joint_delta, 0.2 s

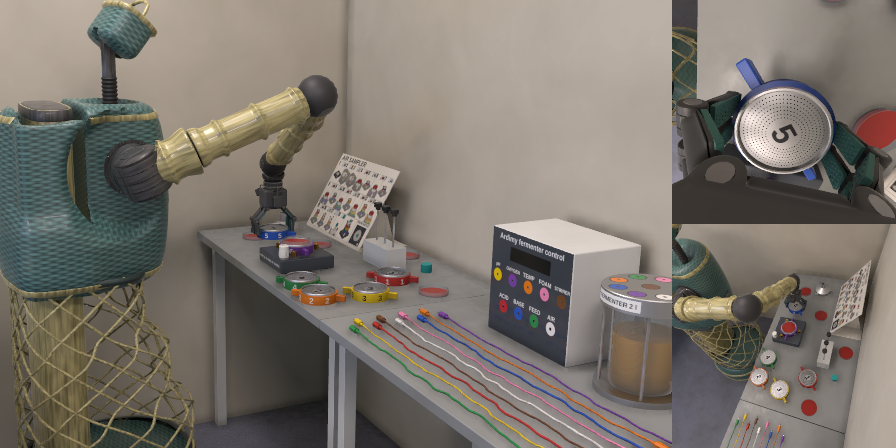R joints 114 11 57 110 -74 -56 1, 606 116 68, 0 1 -100, 100 -7 0, 106. Torso joints 571. Base. Camera -618 -2488 780, 48 85 -23, 87 -49 2

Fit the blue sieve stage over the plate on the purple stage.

R534536497522526488552492 B500500500
